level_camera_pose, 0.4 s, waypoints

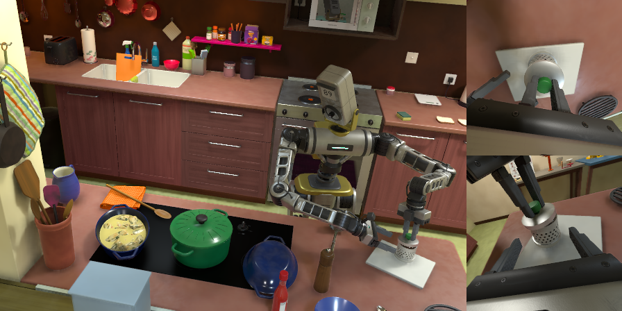R 680 1061 1362, 94 31 -16, -17 0 -99, 90. L 746 1026 1361, 0 98 -17, 59 -14 -80, 24. Base. Camera 1131, 3 46 89, 100 -6 0
R670765590594531484483500401090 L686756590500598483559486420024 B500500500

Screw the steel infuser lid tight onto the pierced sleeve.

R683770588594531483482500402090 L686758588500600493559494419010
